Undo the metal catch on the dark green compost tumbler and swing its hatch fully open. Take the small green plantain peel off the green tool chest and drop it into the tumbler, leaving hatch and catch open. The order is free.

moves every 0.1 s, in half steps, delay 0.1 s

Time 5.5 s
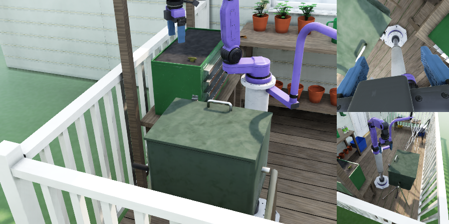C531 R503648635500600500462500593094e561609665

hold
R504508498498502496500
R508520495493508491500
R513536493490514485500
R519548490486516479500
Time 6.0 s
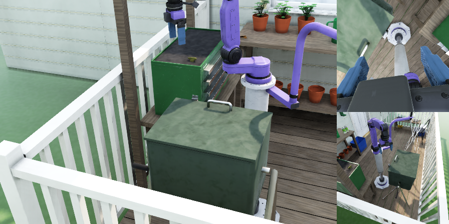C531 R504652634505600496466505594094e561609665

R523556486483520476500
R522562484481522474500
R522564484481522474500
R525562485481524472500
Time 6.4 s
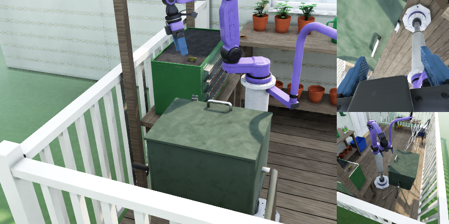C531 R509665631522596481484522596094e560610667

R525560485481524472500
R522562484481522474500
R520562484481522474500
R520560484481524472500
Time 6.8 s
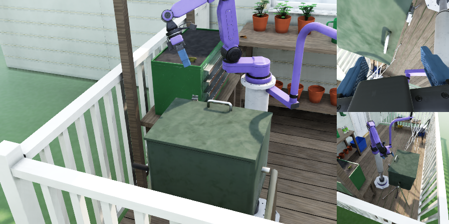C531 R514679627536585463507537593094e556610667

R521556486481522474500
R517550488484518478500
R513538491488514483500
R509526493491510489500
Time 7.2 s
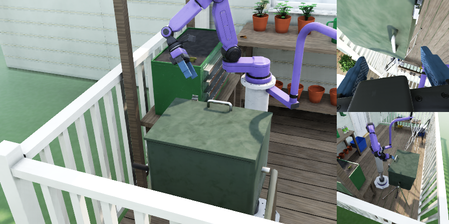C531 R518691624544571446529546584094e548612668

R506516495495506492500
hold
hold
R498502496
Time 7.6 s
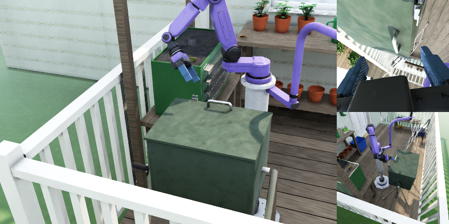C531 R519694624545568442535547581094e545613668

R496514484
R495528470
R494542464
R492548467
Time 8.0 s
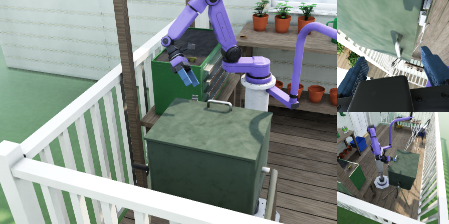C531 R518698619545568442535547581094e542614665

R493544475498500502500
R494538485496500502500
R503524506496500502500
R511512525496500502500
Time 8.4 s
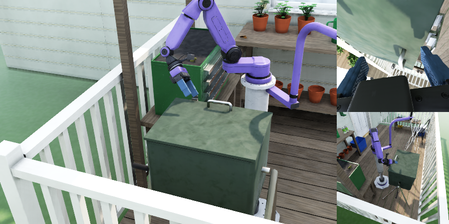C531 R517707614545567441534549581094e534617661

R516508537494500503500
R516514543492500503500
R516524541490500505500
R514532537488500505500
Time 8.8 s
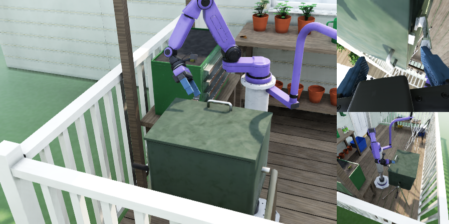C531 R520710623543565437533554578094e534617665

R513536529488500505500
R508536521488500505500
R505532514490500503500
R503526510492500503500
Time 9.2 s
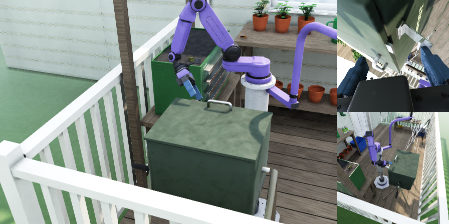C531 R523718628540560431530562572094e527621670

R503508506
R500490504
R500478498
R497470492
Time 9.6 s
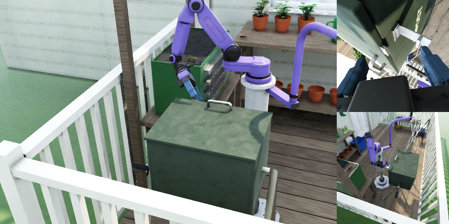C531 R523719629540559430530564571094e525623671

R494474483
R492482479
R494492485
R497498494
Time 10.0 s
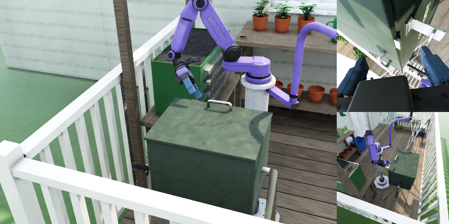C531 R522714626540559430530564571094e529620670

hold
hold
R488506481498500500500
R478510462
R480508460
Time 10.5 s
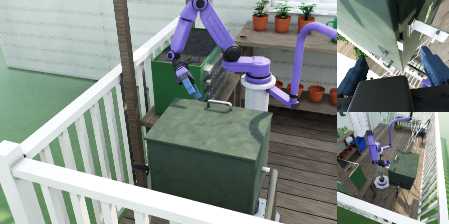C531 R521714624540559429530564570094e528620668

R483500468
R490476481
R495448490
R495418490
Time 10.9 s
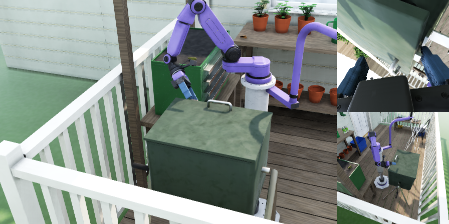C531 R517713617540559430530564571094e527621664

R494400485498502502500
R492392479496504504500
R489392473495504509500e572474515
R487394467493506511500
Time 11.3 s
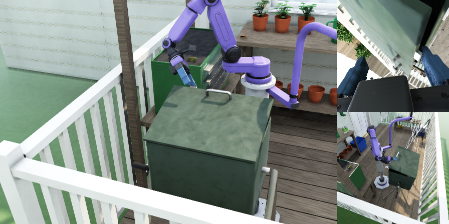C531 R516693615539559429530564570094e542613666

R486394461491510513500
R483396454491510513500
R480400448491510513500
R478406442491510513500
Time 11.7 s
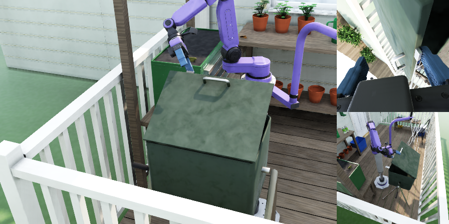C531 R513670606529560425527570566094e556610667

R475412436491510513500
R473416430491512513500
R470422427491512513500
R468428421491512513500
